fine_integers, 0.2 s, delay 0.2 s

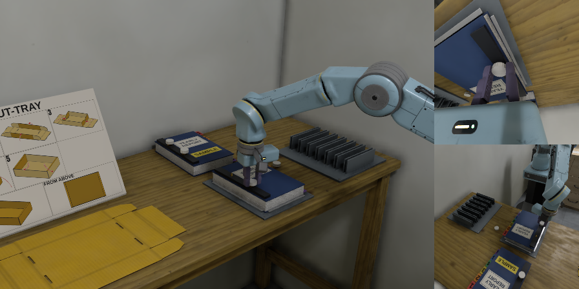R 698 230 870, 0 0 -100, 23 97 0, 23. Base. Camera -179 1120 1531, 68 -60 -41, -65 -76 3
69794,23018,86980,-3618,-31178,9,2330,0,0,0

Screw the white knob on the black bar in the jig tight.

70787,22358,86871,-16754,-26568,-58,1745,-1,19,5
